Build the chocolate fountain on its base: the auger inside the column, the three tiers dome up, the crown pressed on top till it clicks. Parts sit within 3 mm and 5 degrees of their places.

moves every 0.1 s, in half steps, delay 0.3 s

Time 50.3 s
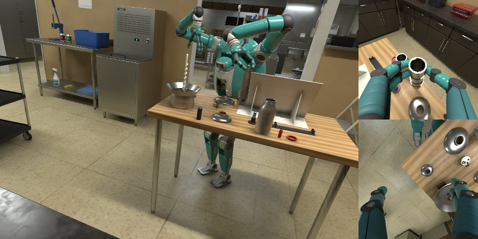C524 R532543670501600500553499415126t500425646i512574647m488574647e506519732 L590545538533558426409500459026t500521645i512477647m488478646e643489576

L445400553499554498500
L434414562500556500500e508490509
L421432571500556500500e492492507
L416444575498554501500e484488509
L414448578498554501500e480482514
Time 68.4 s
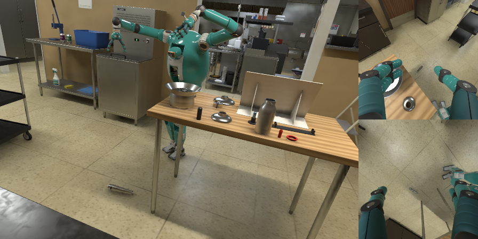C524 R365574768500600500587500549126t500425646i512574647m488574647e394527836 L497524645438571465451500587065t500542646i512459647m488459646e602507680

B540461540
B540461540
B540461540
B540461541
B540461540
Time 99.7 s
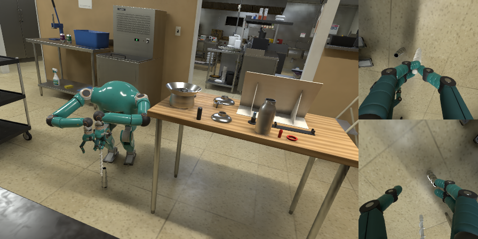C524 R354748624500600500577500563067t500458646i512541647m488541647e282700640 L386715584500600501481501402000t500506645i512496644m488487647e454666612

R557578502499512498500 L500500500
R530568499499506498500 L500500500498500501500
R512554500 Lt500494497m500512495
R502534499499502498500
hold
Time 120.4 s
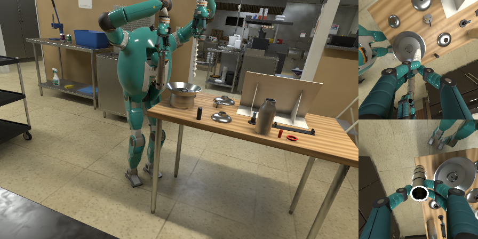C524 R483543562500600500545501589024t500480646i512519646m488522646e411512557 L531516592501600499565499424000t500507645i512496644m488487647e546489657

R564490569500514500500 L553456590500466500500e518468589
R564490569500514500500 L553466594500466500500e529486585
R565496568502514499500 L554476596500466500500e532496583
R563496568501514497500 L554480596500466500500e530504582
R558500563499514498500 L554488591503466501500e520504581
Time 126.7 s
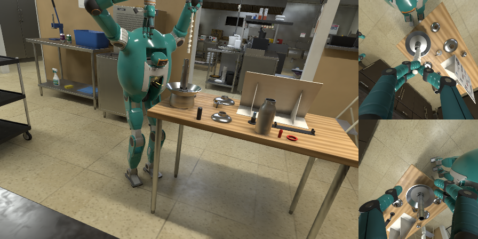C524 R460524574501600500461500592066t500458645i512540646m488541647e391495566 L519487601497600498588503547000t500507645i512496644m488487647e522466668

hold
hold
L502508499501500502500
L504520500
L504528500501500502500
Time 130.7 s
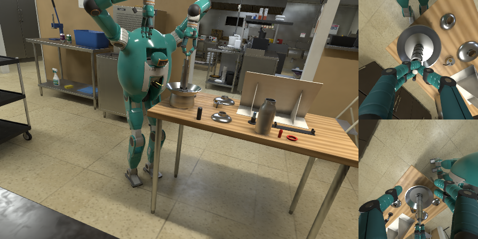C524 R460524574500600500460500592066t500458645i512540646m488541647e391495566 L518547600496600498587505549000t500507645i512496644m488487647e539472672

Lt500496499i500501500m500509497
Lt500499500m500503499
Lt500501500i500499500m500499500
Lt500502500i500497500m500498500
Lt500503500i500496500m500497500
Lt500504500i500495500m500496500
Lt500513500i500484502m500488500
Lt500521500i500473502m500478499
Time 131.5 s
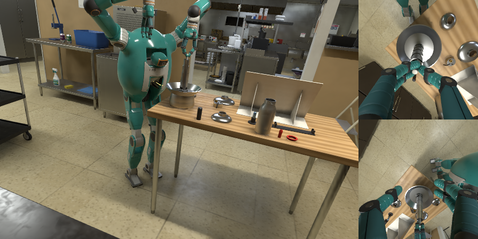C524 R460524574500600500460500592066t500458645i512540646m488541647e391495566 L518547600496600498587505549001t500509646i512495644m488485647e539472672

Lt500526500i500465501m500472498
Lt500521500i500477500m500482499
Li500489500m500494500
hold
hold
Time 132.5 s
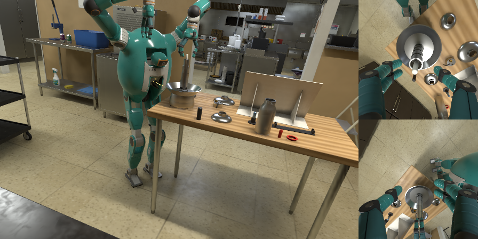C524 R460524574500600500460500592066t500458645i512540646m488541647e391495566 L518547600496600498587505549064t500541646i512460646m488459647e539472672

L504460502501498502500
L521456513506488506500
L545464525511478510500
L576484539516464519500
L599504551519452524500
L610520558521448527500
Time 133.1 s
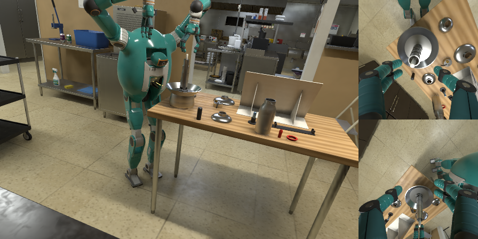C524 R459524574500600500460500592066t500458645i512540646m488541647e391495566 L521540602493600500584506554064t500541646i512460646m488459647e540471674

L613524562518446531500
L613530562515446533500
L613536562510446533500
L611542560507446535500e563566560
L609546559505446536500e557570557
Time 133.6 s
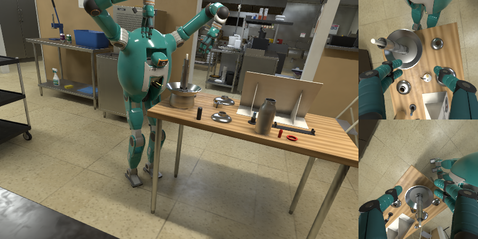C524 R460524574500600500460500592066t500458645i512540646m488541647e391495566 L548542616466594507549511587064t500541646i512460646m488459647e555479685

L600562555500446535500e552578562
L588580551494446534500
L576598546489448532500
L567606540484448532500
L563612537483446531500
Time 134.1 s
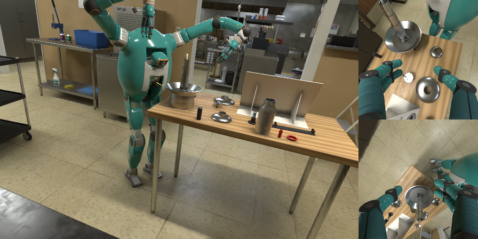C524 R460524574500600500460500592066t500458645i512540646m488541647e391495567 L576556632439577485495515599064t500541646i512460646m488459647e571497701

L561612536482446529500
L553610531484450528500
L543608526486456524500
L524598509490470515500
L505584493493484509500
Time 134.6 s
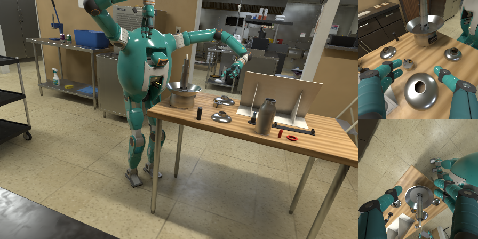C524 R460524574500600500460500592066t500458645i512540646m488541647e391495567 L595587643438551440440519578064t500541646i512460646m488459647e579521716

L494566485498492504500
L490546487
L493522492
L496506498500500500500
hold
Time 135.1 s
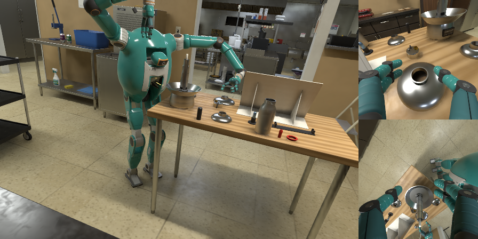C524 R460524574500600500460500592066t500458645i512540646m488541647e391495567 L597607642444542428427517567064t500541646i512460646m488459647e581534714

L500500500
L500504500
L497518495
L494532490
L491540489
L492536491
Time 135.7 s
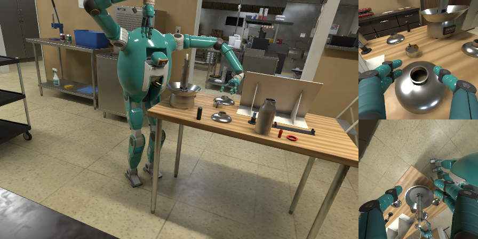C524 R460524574500600500460500592066t500458645i512540646m488541647e391495567 L596609641444542428427517567064t500541646i512460646m488459647e581535713

L495522496
L499506498
hold
hold
Lt500489500m500509500
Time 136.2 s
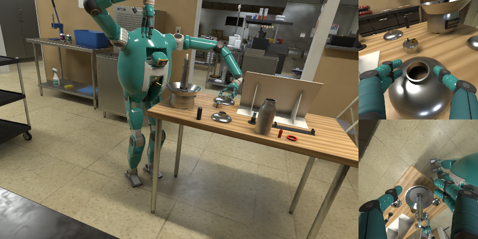C524 R460524574500600500460500592066t500458645i512540646m488541647e391495566 L595617639444542428427517567064t500541646i512460646m488459647e581541710

Lt500492502m500505502
Lt500487499m500511499
Lt500487498m500511498
Lt500486497m500511498
Lt500487498m500511498
L500500500t500487498
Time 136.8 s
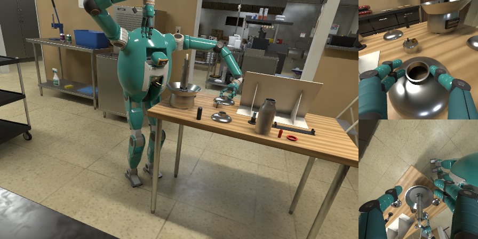C524 R460524574500600500460500592066t500458645i512540646m488541647e391495566 L595617639444542428427517567051t500531646i512460646m488467647e581541710

hold
Lm500514497
Lt500490497
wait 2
L500478500
L500454500
L496434498500504500500
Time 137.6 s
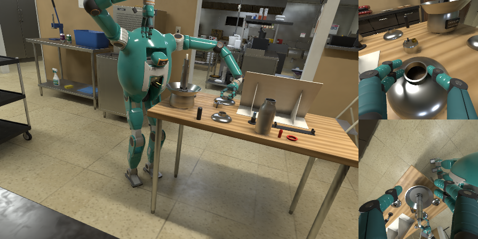C524 R460524574500600500460500592066t500458645i512540646m488541647e391495567 L595617639444542428427517567047t500527646i512460646m488465647e581541710

L488426495500508500500
L477410488500516500500
L466394481500524500500
L456384477500528500500
L453382474500530500500
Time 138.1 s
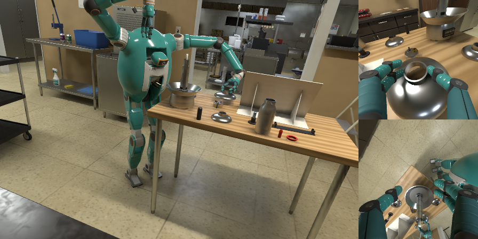C524 R460524574500600500460500592066t500458645i512540646m488541647e391495567 L593604638442542430429517569047t500526646i512460646m488465647e581532714

L453380474500532500500e492450482
L452380473500532500500e491450473
L451382471500532500500
L446384471500532500500
L433396465501532502500
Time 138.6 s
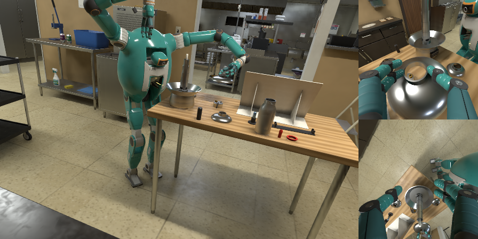C524 R460524574500600500460500592066t500458645i512540646m488541647e391495566 L582574633427543447449517584047t500526646i512460646m488465647e578518713

L416412456501532502500
L403428450498532501500
L397436447498532501500
L393444444500530500500e477468425
L392450443500530500500e471470419
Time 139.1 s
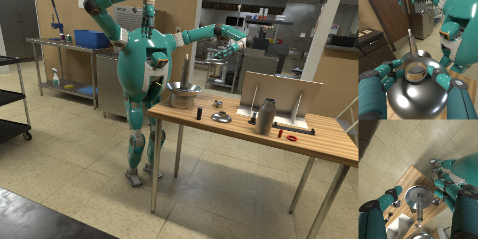C524 R460524574500600500460500592066t500458645i512540646m488541647e391495566 L562543623414543474479516596047t500526646i512460646m488465647e575506700

L390464442500532500500e466478411
L390482442501532502500e464490407
L402492448498526501500e463494417
L423504459498520501500
L455522478500512500500
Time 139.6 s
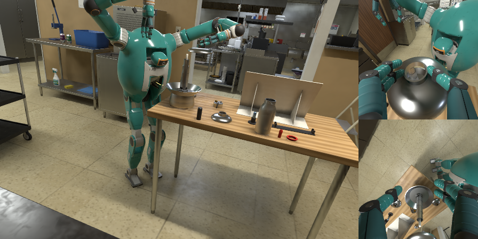C524 R460525574500600500460500592066t500458645i512540646m488541647e391495566 L536531609410543498505516599047t500526646i512460646m488465647e569500682

L483546491500506500500
L501548497
L504540500
L503522501
hold
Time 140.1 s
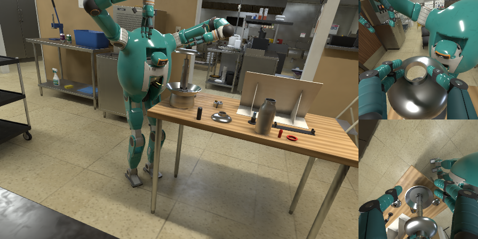C524 R459525574500600500460500592066t500458645i512540646m488541647e391495566 L518535600411543513522517596047t500526646i512460646m488465647e563501667

hold
L502500499
L502502499
L501514497
L500528496
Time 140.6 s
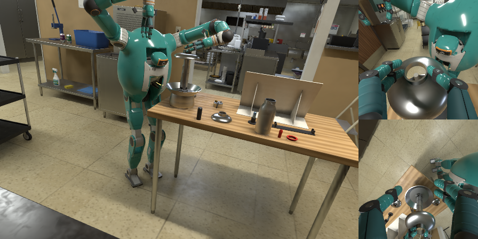C524 R460524574500600500460500592066t500458645i512540646m488541647e391495566 L519541600410542513522517596047t500526646i512460646m488465647e564504666

L501536497
L500536500
L500534500
L500532500
L500540500
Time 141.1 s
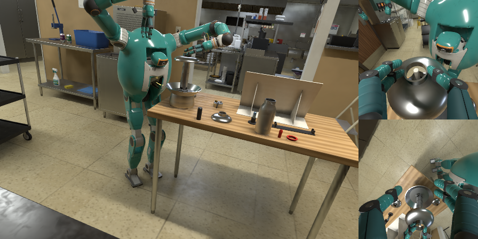C524 R460524574500600500460500592066t500458645i512540646m488541647e391495566 L519547600410542513522517596047t500526646i512460646m488465647e565507665

L500550500
L502558499
L502560499
L502556499
L500550500
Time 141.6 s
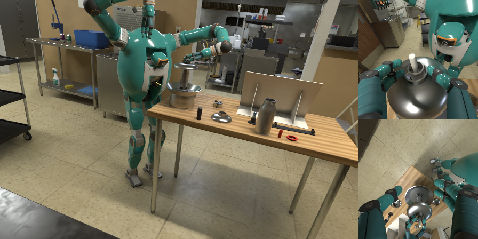C524 R460524574500600500460500592066t500458645i512540646m488541647e391495566 L519557600410542513522517596047t500526646i512460646m488465647e566511664

L500546500
L500544500
L502544499
L502540499
L500532500
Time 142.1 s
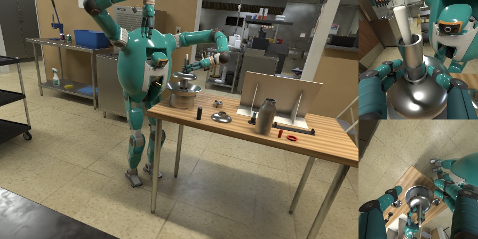C524 R460524574500600500460500592066t500458645i512540646m488541647e391495566 L519573600410542513522517596047t500526646i512460646m488464647e567520661

L501524502e498508492
L500514500
hold
hold
hold
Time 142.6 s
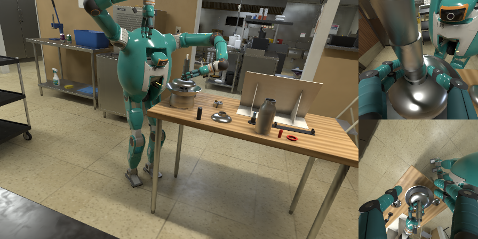C524 R460524574500600500460500592066t500458645i512540646m488541647e391495566 L519582600410542513522517596047t500526646i512460646m488464647e566524660

Lt500495499m500508499
Lt500501500m500501500
Lt500502500i500498500m500499500
Lt500502500i500497500m500497500
Lt500503500i500495500m500496500
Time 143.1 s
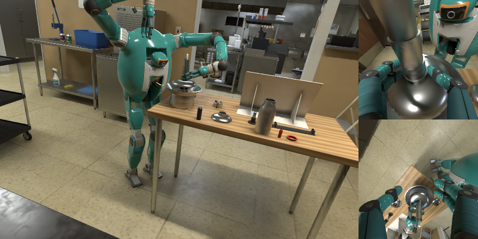C524 R460524574500600500460500592066t500458645i512540646m488541647e391495566 L519582600410542513522517596048t500527646i512460646m488464647e566524660

Lt500511499i500492500m500492500
Lt500516499i500492500m500492500
Lt500512499i500496500m500497499
Li500501500
Li500505500
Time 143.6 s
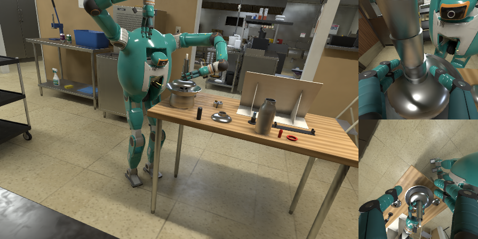C524 R460524574500600500460500592066t500458645i512540646m488541647e391495566 L519582600410542513522517596066t500538646i512452647m488457647e566524660

Li500506500
hold
L511494498
L530484496
L547474493
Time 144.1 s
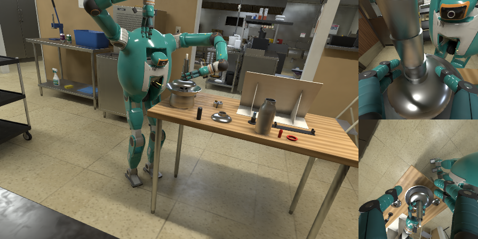C524 R460524574500600500460500592066t500458645i512540646m488541647e391495566 L519582600410542513522517596071t500544645i512455647m488457646e566524659

L556468493
L559464491500498500500
L558460489500494500500
L554452485500480500500
L547444477500462500500
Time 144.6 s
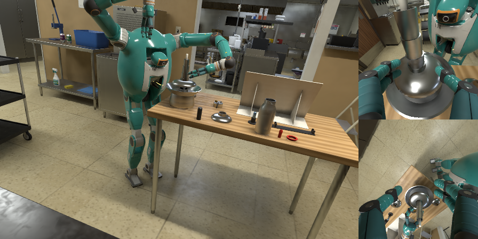C524 R460524574500600500460500592066t500458645i512540646m488541647e391495566 L531575598410543512521517596070t500544645i512457647m488457646e566524659

L548448467500446500500
L561464453499436498500
L571482440499432498500
L578494431500430500500
L578500431500430500500
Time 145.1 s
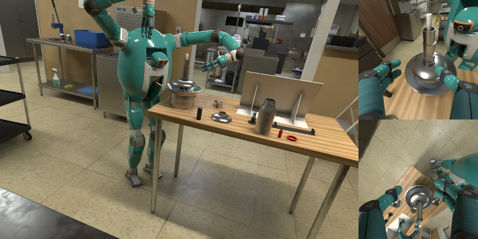C524 R460524574500600500460500592066t500458645i512540646m488541647e391495566 L544563591411543483490517598070t500544645i512457647m488457646e569519666

L576504432501432497500e504482523
L565520441501432497500e504482523
L545550455501430497500e509492532
L528576469499430498500e511502531
L518598483499430498500e514526524
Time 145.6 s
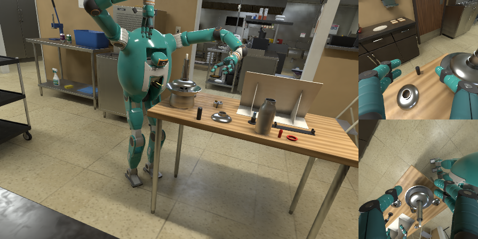C524 R460524574500600500460500592066t500458645i512540646m488541647e391495566 L565563572439545434434517573070t500544645i512457647m488457646e573515676

L507612489503434498500
L504608491505442497500
L505600488503452498500
L505590481500466500500
L504580475499478498500e489620485
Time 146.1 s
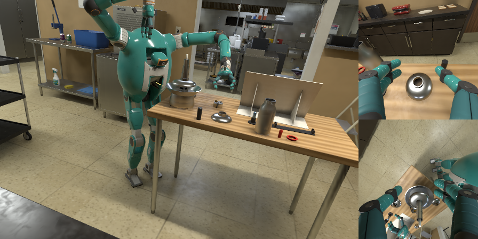C524 R460524574500600500460500592066t500458645i512540646m488541647e391495566 L573586564490546412404517520070t500544645i512457647m488457646e576521682

L502564476e485590483
L502548483e486552485
L501522490
hold
hold
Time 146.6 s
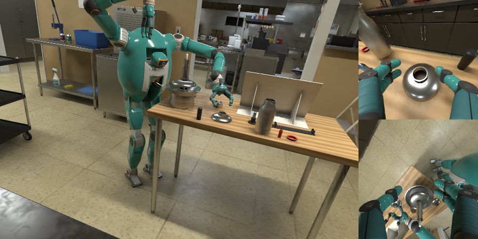C524 R460524574500600500460500592066t500458645i512540646m488541647e391495566 L575607559511547413402518498070t500544645i512457647m488457646e577552680

hold
L497504499
L498518492
L497534488499498503500
L499540487
L500536488
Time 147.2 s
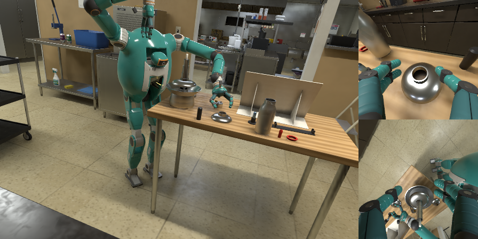C524 R460524574500600500460500592066t500458645i512540646m488541647e391495566 L575609558511547412402518498070t500544645i512457647m488457646e575555679

L500520493
L501506497
hold
hold
Lt500490500m500508500
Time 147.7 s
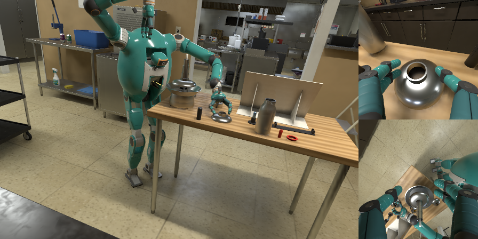C524 R460524574500600500460500592066t500458645i512540646m488541647e391495566 L574617556511547412402517497070t500544645i512457647m488457646e572562676

Lt500492501m500505501
Lt500489500m500510499
Lt500490500m500510499
Lt500489499m500510499
Lt500490499m500509499
Lt500491499m500509498
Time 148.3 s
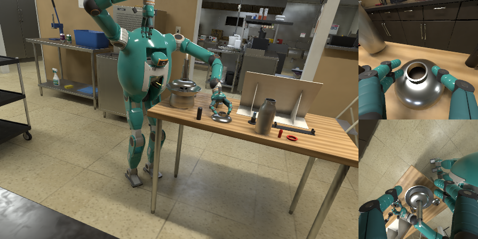C524 R460524574500600500460500592066t500458645i512540646m488541647e391495566 L574617555511547412402517497059t500536646i512457647m488463647e572562676

Lt500492500m500509498
Lm500510498
hold
hold
hold
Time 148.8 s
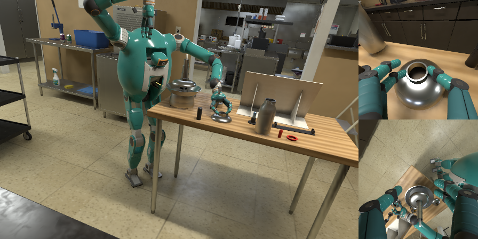C524 R460524574500600500460500592066t500458645i512540646m488541647e391495566 L574617555511547412402517497047t500527646i512457647m488469646e572562676

L500480500
L501458502
L499438503499504498500
L494432506500510500500e516428504
L486416513500522500500e517394506
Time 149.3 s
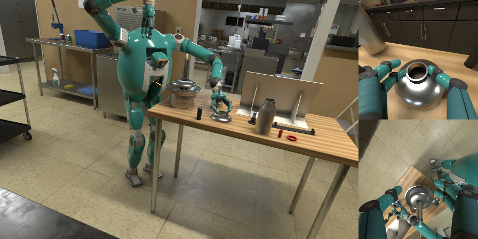C524 R460525574500600500460500592066t500458645i512540646m488541647e391495566 L574615556511547412402517497046t500527647i512457647m488469646e573561676

L479404519500532500500
L476402523500538500500
L478402522500540500500
L479394524500542500500e465356488
L476386526502544499500e460378491
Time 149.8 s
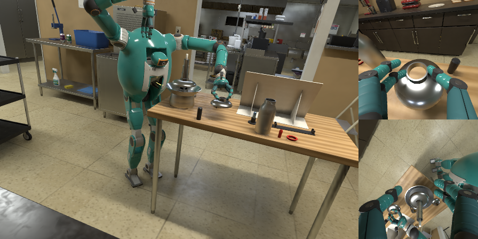C524 R460524574500600500460500592066t500458645i512540646m488541647e391495566 L570593558495546411403518515046t500527647i512457647m488469646e577538678

L471384529502546499500e460402495
L470384527502548499500e464426493
L462388529502550499500
L450398536502550499500
L438410548502550499500
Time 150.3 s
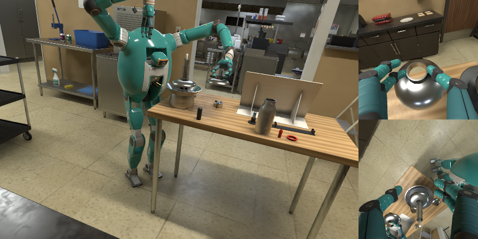C524 R460524574500600500460500592066t500458645i512540646m488541647e391495566 L562563565460546420417518552046t500527647i512457647m488469646e569504677

L427424557500552500500
L418434562500552500500
L415442564500550500500
L410454564502550499500
L408470565502552499500e484480496
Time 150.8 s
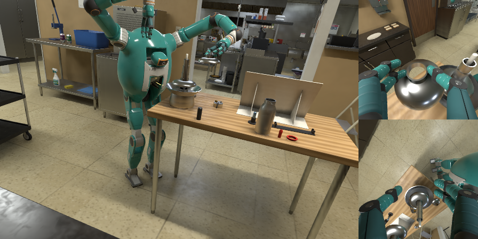C524 R460524574500600500460500592066t500458645i512540646m488541647e391495566 L546539578429546447449518584046t500527647i512457647m488469646e563493678

L417488560501546502500e485484495
L433502551501538502500
L457518534500526500500
L482538517500512500500
L499546505
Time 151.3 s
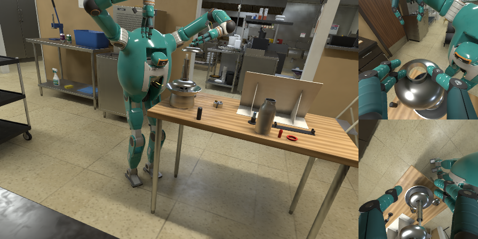C524 R460525574500600500460500592066t500458645i512540646m488541647e391495566 L523530596413546481488518598046t500527647i512457647m488469646e559487679

L503542501
L503528501
hold
hold
hold
